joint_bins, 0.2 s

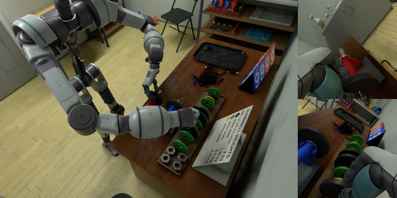R joints 79 21 -82 65 101 -57 -56, 766 44 133, 0 0 -100, 2 100 0, 10, tips 21 42 153, 29 71 154, 7 72 154. L joints 23 55 -36 129 65 -57 -53, 455 144 137, 34 -3 -94, 7 100 0, 27, tips 22 -34 153, 30 -82 154, 5 -82 155. Torso joints 550. Base. Camera 990 -550 1090, -42 50 -75, 82 56 -9

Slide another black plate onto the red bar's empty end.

133 131 129 135 128 125 135 0 128 128 128 128 128 128 128 128 128 130 129 129 131 130 125 131 58 128 128 128 128 129 127 128 128 127 128 128 128 128
